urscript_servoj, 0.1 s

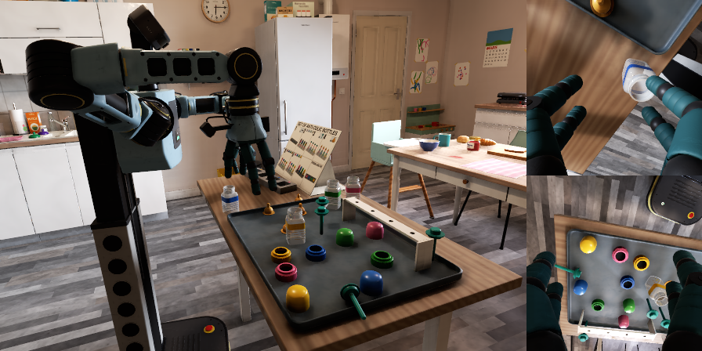R joints 46 123 -37 123 -64 88 80, 295 -446 294, 1 1 -100, -34 94 1, 112, tips 19 -66 131, 19 66 131, -19 66 131, -19 -66 131. L joints 88 38 -89 130 -92 91 -51, 329 78 178, 2 1 -100, -79 -61 -2, 61, tips 19 39 131, 19 -39 131, -19 -39 131, -19 39 131. Torso joints 732. Base. Camera 222 -1079 492, 16 94 -29, 98 -18 -5
servoj([0.7967, 2.1519, -0.6516, 2.1429, -1.1093, 1.5345, 1.4007]) # right
rq_move(0) # right
set_thumb([0.019, -0.066, 0.131]) # right
set_index([0.019, 0.066, 0.131]) # right
set_middle([-0.019, 0.066, 0.131]) # right
set_ring([-0.019, -0.066, 0.131]) # right
servoj([1.5388, 0.6621, -1.5459, 2.2609, -1.6081, 1.5966, -0.8908]) # left
rq_move(115) # left
set_thumb([0.019, 0.039, 0.131]) # left
set_index([0.019, -0.039, 0.131]) # left
set_middle([-0.019, -0.039, 0.131]) # left
set_ring([-0.019, 0.039, 0.131]) # left
set_torso([0.732])
set_base([0.000, 0.000, 0.0000])

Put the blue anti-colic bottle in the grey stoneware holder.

servoj([0.7975, 2.1600, -0.6634, 2.1445, -1.1217, 1.5311, 1.3894]) # right
servoj([1.4586, 0.6357, -1.6394, 2.3799, -1.7343, 1.5396, -0.9310]) # left
rq_move(109) # left
set_thumb([0.019, 0.041, 0.130]) # left
set_index([0.019, -0.040, 0.131]) # left
set_middle([-0.019, -0.040, 0.131]) # left
set_ring([-0.019, 0.040, 0.131]) # left
set_base([0.000, 0.000, -0.0003])
